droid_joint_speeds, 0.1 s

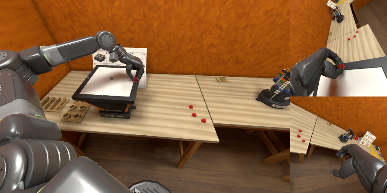R joints 104 75 -72 121 -99 88 -134, 413 -318 1142, 0 0 -100, 100 0 0, 50, tips 15 14 125, 24 79 125, 6 79 125, -10 40 66, -21 39 60. L joints 115 74 -108 101 109 -57 -21, 469 332 1048, 2 -1 -100, -73 69 -2, 9, tips 15 -31 124, 23 -55 126, 7 -56 124, -10 -43 56, -22 -42 51. Torso joints 303. Base. Head 30 43. Camera 76 40 1396, 60 37 -71, 51 -86 -2

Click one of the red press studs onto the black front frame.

[0.00, 0.00, 0.00, 0.00, 0.00, 0.00, 0.00, 0.48, 0.000, 0.000, 0.000, 0.000, 0.000, 0.000, 0.000, 0.000, 0.000, 0.000, 0.000, 0.000, 0.000, 0.000, 0.000, -0.03, 0.02, -0.01, 0.01, -0.01, 0.03, -0.02, 1.00, 0.000, 0.000, 0.000, 0.000, 0.000, 0.000, 0.000, 0.012, -0.012, 0.000, 0.000, 0.000, 0.000, 0.000, 0.000, -0.001, 0.000, 0.000, 0.00, 0.00, 0.00]
